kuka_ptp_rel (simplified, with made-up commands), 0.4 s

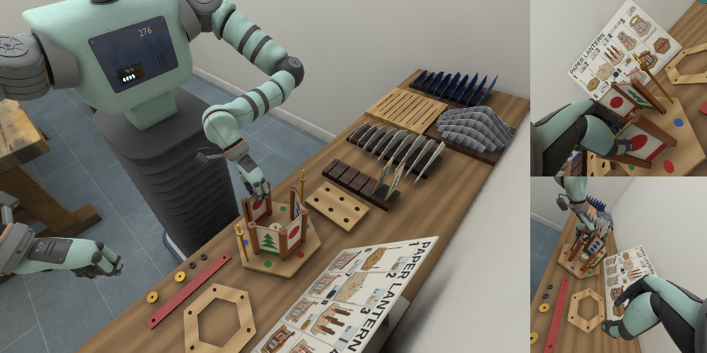R joints 68 91 -72 107 127 -50 -15, 460 -318 291, 0 0 -100, 64 77 0, 16, tips 13 20 104, 13 60 105, 5 36 62. L joints 57 29 -71 110 57 -113 125, 437 25 151, 4 1 -100, -100 -5 -4, 13, tips 12 -26 105, 18 -52 106, 3 -52 105. Torso joints 330. Base. Camera 785 -234 689, -51 44 -74, 70 71 -7

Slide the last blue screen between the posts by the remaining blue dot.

R: PTP_REL {A1 0.14, A2 0.12, A3 0.07, A4 0.07, A5 0.11, A6 -0.15, A7 0.09}
L: PTP_REL {A1 3.85, A2 1.83, A3 3.84, A4 4.15, A5 9.19, A6 -6.82, A7 2.61}
L: GRIP(13.2)
SET_torso({t1 -1.2})
